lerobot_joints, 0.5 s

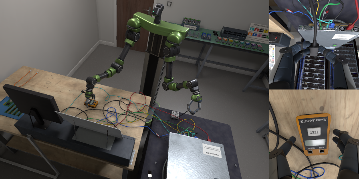R joints 3 35 66 14 -64 158, 740 -230 891, 0 0 -100, -96 -29 0, 102, tips 0 -60 145, 12 59 146, -12 59 147. L joints 63 9 130 1 -80 -120, 389 637 1090, 73 17 -66, -23 97 -1, 20, tips 0 19 145, 12 -18 145, -12 -17 146. Torso joints 625. Base. Camera 1375 619 2107, -62 -35 -70, -57 82 8
{"right_j1.pos": 3.0, "right_j2.pos": 35.3, "right_j3.pos": 66.5, "right_j4.pos": 14.3, "right_j5.pos": -63.9, "right_j6.pos": 158.1, "right_grip.pos": 81, "right_thumb_x.pos": 0.0, "right_thumb_y.pos": -60.3, "right_thumb_z.pos": 145.2, "right_index_x.pos": 11.5, "right_index_y.pos": 58.6, "right_index_z.pos": 146.4, "right_middle_x.pos": -11.5, "right_middle_y.pos": 59.2, "right_middle_z.pos": 146.8, "left_j1.pos": 62.7, "left_j2.pos": 9.1, "left_j3.pos": 130.4, "left_j4.pos": 1.3, "left_j5.pos": -80.2, "left_j6.pos": -120.0, "left_grip.pos": 16, "left_thumb_x.pos": 0.0, "left_thumb_y.pos": 19.2, "left_thumb_z.pos": 145.3, "left_index_x.pos": 11.5, "left_index_y.pos": -18.0, "left_index_z.pos": 145.2, "left_middle_x.pos": -11.5, "left_middle_y.pos": -17.4, "left_middle_z.pos": 146.2, "t1.pos": 624.9, "forward.pos": 0.0, "left.pos": 0.0, "turn_left.pos": 0.0}

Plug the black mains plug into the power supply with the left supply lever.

{"right_j1.pos": 3.0, "right_j2.pos": 35.3, "right_j3.pos": 66.5, "right_j4.pos": 14.3, "right_j5.pos": -63.9, "right_j6.pos": 158.1, "right_grip.pos": 55, "right_thumb_x.pos": 0.0, "right_thumb_y.pos": -42.0, "right_thumb_z.pos": 145.3, "right_index_x.pos": 11.5, "right_index_y.pos": 41.6, "right_index_z.pos": 146.4, "right_middle_x.pos": -11.5, "right_middle_y.pos": 42.7, "right_middle_z.pos": 146.8, "left_j1.pos": 62.7, "left_j2.pos": 9.1, "left_j3.pos": 130.5, "left_j4.pos": 1.2, "left_j5.pos": -80.2, "left_j6.pos": -120.1, "left_grip.pos": 4, "left_thumb_x.pos": 0.0, "left_thumb_y.pos": -3.9, "left_thumb_z.pos": 135.2, "left_index_x.pos": 11.5, "left_index_y.pos": 2.6, "left_index_z.pos": 136.5, "left_middle_x.pos": -11.5, "left_middle_y.pos": 0.4, "left_middle_z.pos": 139.5, "t1.pos": 624.9, "forward.pos": 0.0, "left.pos": -0.1, "turn_left.pos": 0.0}
